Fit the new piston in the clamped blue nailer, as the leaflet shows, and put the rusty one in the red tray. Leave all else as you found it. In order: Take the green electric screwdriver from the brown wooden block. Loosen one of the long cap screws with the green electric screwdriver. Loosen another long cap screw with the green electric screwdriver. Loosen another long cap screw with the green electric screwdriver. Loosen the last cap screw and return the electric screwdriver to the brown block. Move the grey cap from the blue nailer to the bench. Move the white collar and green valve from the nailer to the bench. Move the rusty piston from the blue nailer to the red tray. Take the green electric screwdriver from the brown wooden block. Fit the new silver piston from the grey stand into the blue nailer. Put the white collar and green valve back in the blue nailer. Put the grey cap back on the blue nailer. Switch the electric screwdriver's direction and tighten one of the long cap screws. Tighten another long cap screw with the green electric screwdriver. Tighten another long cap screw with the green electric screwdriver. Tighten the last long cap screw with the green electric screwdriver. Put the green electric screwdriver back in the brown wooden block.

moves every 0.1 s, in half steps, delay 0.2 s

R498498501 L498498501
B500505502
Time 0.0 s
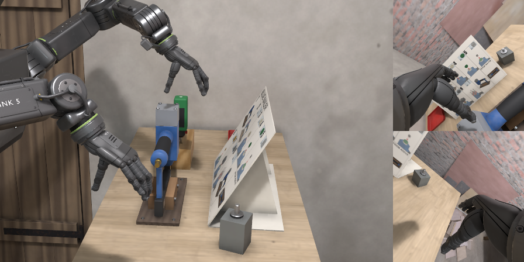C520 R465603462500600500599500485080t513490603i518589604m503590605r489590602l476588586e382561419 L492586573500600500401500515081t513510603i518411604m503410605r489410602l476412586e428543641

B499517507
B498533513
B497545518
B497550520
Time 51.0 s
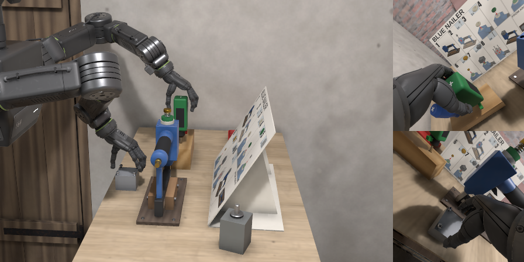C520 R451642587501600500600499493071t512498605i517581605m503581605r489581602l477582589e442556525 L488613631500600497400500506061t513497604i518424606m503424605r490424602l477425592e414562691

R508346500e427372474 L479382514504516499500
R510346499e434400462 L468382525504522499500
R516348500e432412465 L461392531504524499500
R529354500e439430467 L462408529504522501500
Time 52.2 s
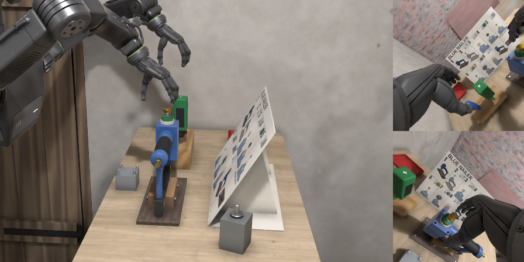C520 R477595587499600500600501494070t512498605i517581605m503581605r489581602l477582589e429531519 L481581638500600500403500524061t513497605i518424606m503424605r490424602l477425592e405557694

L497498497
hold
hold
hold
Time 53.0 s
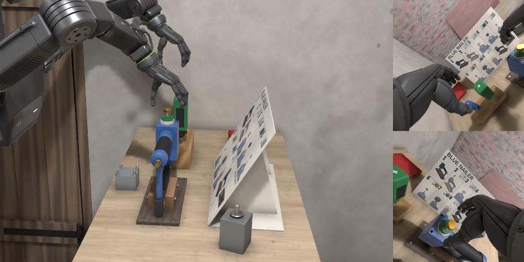C520 R480598587500600501600500493069t512498605i517580605m503581605r489580602l477582589e430532520 L481581638500600500403500524061t513497605i518424606m503424605r490424602l477425592e405557694

R496534501t500504500i500496500m500495500r500495500l500495502
R496536501498500501500t500504500i500496500m500495500r500495500l500495502
R498536499t500504500i500496500m500495500r500495500
R498532499t500504500i500495500m500495500r500495500l500495501
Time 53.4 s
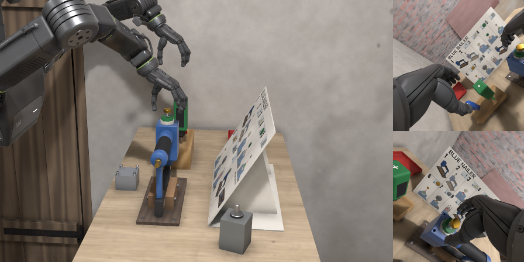C520 R480603588500600500600500493058t512504605i517575605m503574605r490573602l477577591e432534521 L481581638500600500403500524061t513497605i518424606m503424605r490424602l477425592e405557694

R497528497t500504500m500495500r500495500l500495500
R498522499t500504500i500495500m500495500r500495500
R498514499t500504500i500495500m500495500r500495500l500497499
R498508499t500504500i500495500m500495500r500495500l500496500
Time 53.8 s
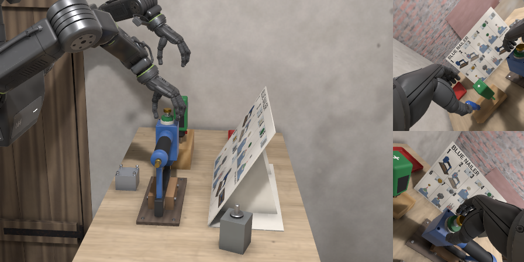C520 R480608588500600499600500494048t512508605i517570605m503568606r490567602l477570592e433537522 L481581638500600500403500524061t513497605i518424606m503424605r490424602l477425592e405557694

Rt500504500i500495500m500494500r500495500l500495500
Rt500504500i500495500m500494500r500495500l500494500
Rt500504500i500495500m500494500r500495500l500495500
Rt500505500i500495500m500499500r500495500l500495500
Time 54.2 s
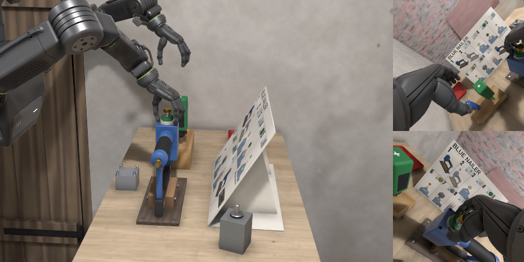C520 R480610588500600499600500493037t512513605i517563605m503562606r490561602l477565592e433537522 L481581638500600500403500524061t513497605i518424606m503424605r490424602l477425592e405557694

Rt500502500i500494500r500495500l500495500
Rt500504499i500498499m500497499l500494500
Rt501511498i500495498m500494498
Rt501514497i500494498
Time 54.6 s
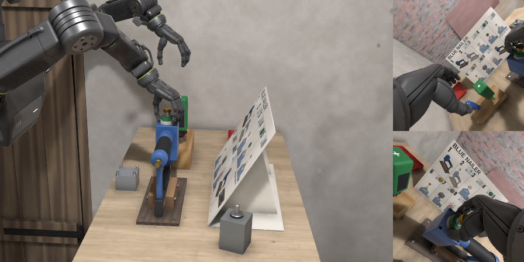C520 R480610588500600499600500493034t513514605i517561606m503561606r490556602l477558592e433537522 L481581638500600500403500524061t513497605i518424606m503424605r490424602l477425592e405557694

Rt501513498
Ri500493499m501494499r500499500
Rt500512498
hold
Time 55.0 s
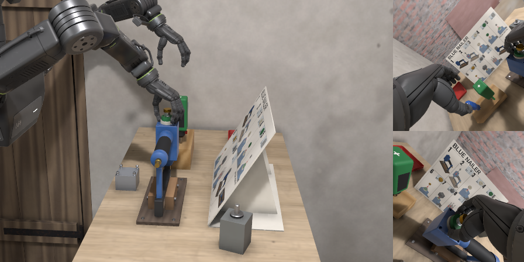C520 R480610588500600499600500493032t513516604i518560605m503561605r490555602l477556592e433537522 L481581638500600500403500524061t513497605i518424606m503424605r490424602l477425592e405557694

hold
R497492497
R497484497
R498466499e489486497
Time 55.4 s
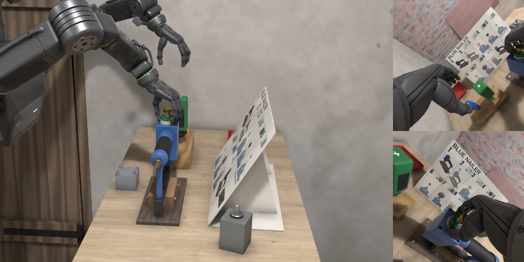C520 R480609588500600499600500493032t513516604i518560605m503561606r490554602l477556592e433537522 L481581638500600500403500524061t513497605i518424606m503424605r490424602l477425592e405557694

R495448495e483478492
R476440482e477468477
R455444465t501513498e470462458
R428464443t501515497i500492499m500493498e465460439
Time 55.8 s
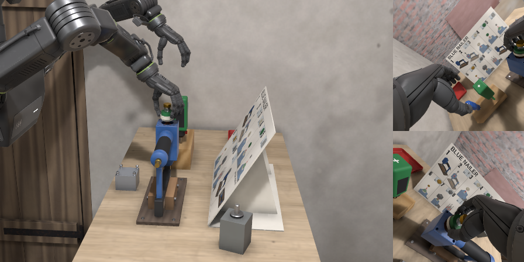C520 R479603587500600499600500493032t513516604i518560605m504561606r490554602l477556592e431534521 L481581638500600500403500524061t513497605i518424606m503424605r490424602l477425592e405557694

R410486429t501517496i499491498e462464428
R405518424t501518496i499490498m500492497e469476432
R410548429501500502500e481490445
R428582443e502510470
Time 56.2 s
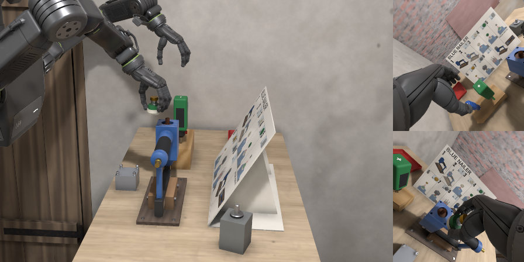C520 R468600578501600500600499494031t513516604i517560605m503561606r490554602l477556592e425528510 L481581638500600500403500524061t513497605i518424606m503424605r490424602l477425592e405557694

R445608457e523528492
R458624468e540544510
R463632473t501515497i500492498m501493498e555570510
R464632475t501517497i500491498e564592505
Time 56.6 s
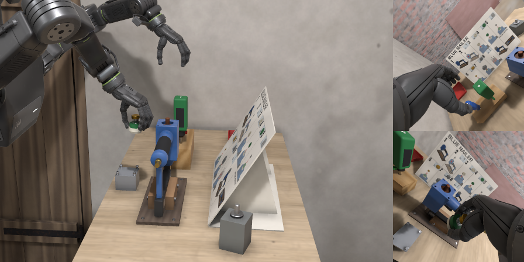C520 R458614570500600500600500493031t513516604i517560605m503560606r490554602l477556592e427531507 L481581638500600500403500524061t513497605i518424606m503424605r490424602l477425592e405557694

R466634474t501517496i500490498e562602508
R472634481t500512498i500493499m500494499e559602517
R479632485t501513497m500494498e551602526
R485620492t501515497i499492498m500493498e542596526
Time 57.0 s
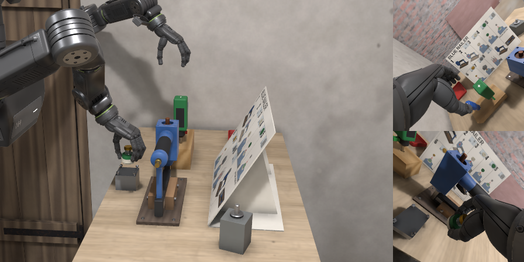C520 R453638566500600500600500493032t513516605i518560606m503561606r490554602l477556592e437545509 L481581638500600500403500524061t513497605i518424606m503424605r490424602l477425592e405557694

R491602496t501517496i499491497e532584525
R493576498t501518496i499490498m500492498e522564519
R495554497e514546513
R497534497e509534502
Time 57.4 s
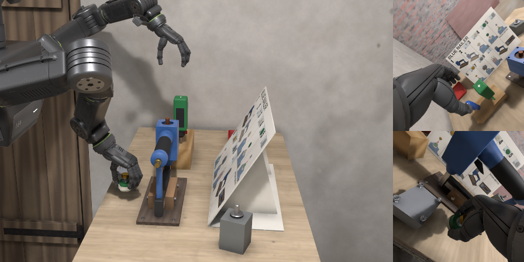C520 R452653566499600500600501493031t513516604i517560605m503560606r490554602l477556592e443559513 L481581638500600500403500524061t513497605i518424606m503424605r490424602l477425592e405557694

R498522499t501515497i500492498m501493498e507530494
Rt500512498i500493498m501494498
hold
hold
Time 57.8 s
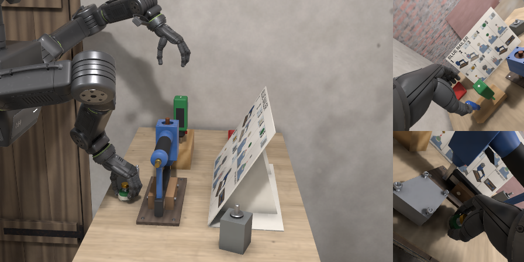C520 R452658566500600500600500493031t513516604i518560605m503560606r490554602l477556592e444564513 L481581638500600500403500524061t513497605i518424606m503424605r490424602l477425592e405557694

Ri500494499m500494498
hold
hold
Rt500507499i500497499m500497499 L498508471500498500500t500495500i500504500m500506500r500505500l500505500
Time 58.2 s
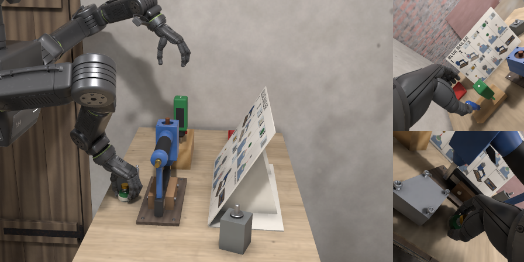C520 R452658566500600500600500493032t513515605i518560605m503560606r490554602l477556592e444564513 L481581638500600500403500524061t513497605i518424606m503424605r490424602l477425592e405557694

Rt500499500i500499500m501500500 L497520445500494500500t500489500i500509500m500511500r500511500l500510500
Ri500501500m500501500r500501500l500501500 L497534407500490500500t500488500i500510500m500512500r500511500l500509500
Rt500498500i500502500m500502500r500502500l500502500 L497544383500488500500t500495500i500510500m500505500r500505500
R499488496t500499500i500502500m500502500r500503500l500503500 L495550367499488498500t500497500i500504500m500504500r500504500l499499499e572454437
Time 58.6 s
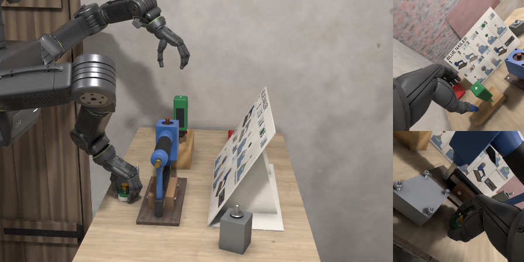C520 R452658566500600500600500493034t513513605i518561605m504561606r490554602l477556592e444564513 L481583632500600500402500521044t513489605i518431606m503433605r490433602l477435593e409555692

R497472497t500498500i500503500m500503500r500504500l500504500 L494552358499488498500t500501500m500501500l500500499e580452422
R498442499t500494500i500507500m500508500r500511500l500512500 L492554357498488499500t500495499i500502499m500503500e583452409
R499412498t500496500r500513500l500513500 L494554357498486501500t500499500m500501500l500501500
R503388495i500505500m500505499 L494554357498486501500t500497500i500503500
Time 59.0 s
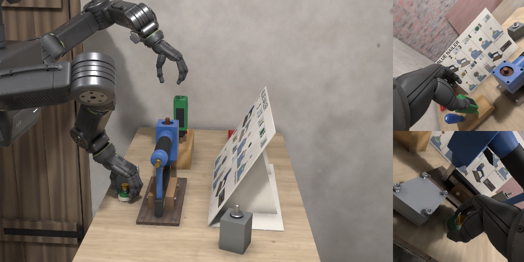C520 R452654566500600500600500493041t513511605i518564605m504565606r490560602l477562592e443561512 L481591611500600501401500514037t513486604i518436606m503437605r490436602l477435591e421548681

R506370492e455402456 L494554363500488500500t500494500i500504500m500502500
R511362489e445400449 L494548396499492498500t500499500i500499500m501500500
R518358483e437404443 L495540437t500501500
R522358482e431414438 L495526472498498499500i500498500m500499500
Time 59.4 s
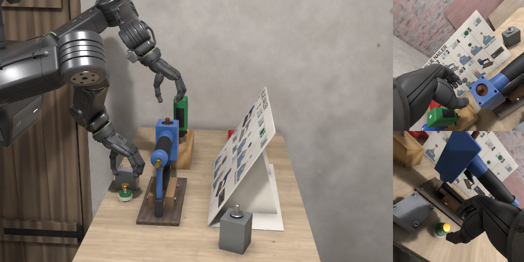C520 R454636565500600500600500493048t512508605i518569605m504570605r490570602l477572592e437547506 L480600590500600501400500508029t513481604i518440605m503438605r490437602l477435592e433543663

R529364478e431428436
R548386462e440454431 L498504499
R570416444e451482426
R590448426e467508426
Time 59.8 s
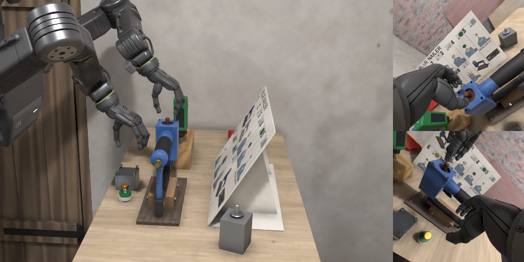C520 R458615561500600500600500493048t513508605i518569605m504570605r490570602l477572592e427535496 L480603587500600500400500507034t513484604i518438605m503437605r490437602l477435592e436544660

R601474416e480524433
R609490412501500498500e488532441
R610498410e493536452
R612500409e498536461
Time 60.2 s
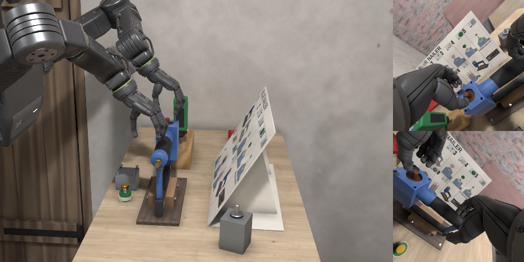C520 R474608549499600501600501494048t513508605i518569605m504570605r490570602l477572592e422537485 L480603586500600500400500507034t513484604i518438605m503437605r490437602l477435592e436544660

R612502409
R610512410e513552474
R608526410e523564477
R607540413
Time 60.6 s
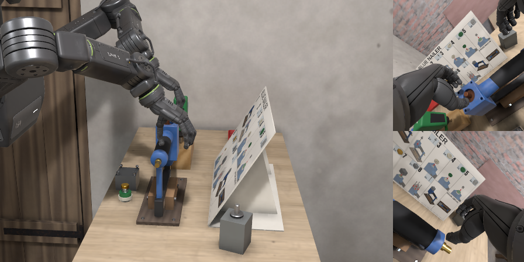C520 R491609535499600501600501494048t513508605i518569605m504570605r490570602l477572592e422543479 L480603586500600500400500507034t513484604i518438605m503437605r490437602l477435592e436544660

R605550413
R601558416
R600560419
R597562422
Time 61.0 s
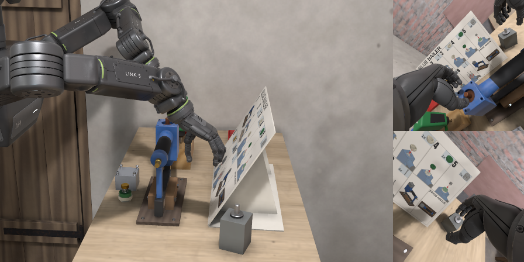C520 R508615522499600501600501494048t513508605i518569605m504570605r490570602l477572592e426553477 L480603586500600500400500507034t513484604i518438605m503437605r490437602l477435592e436544660

R588564428
R563558450
R534548472
R514532490e512520513
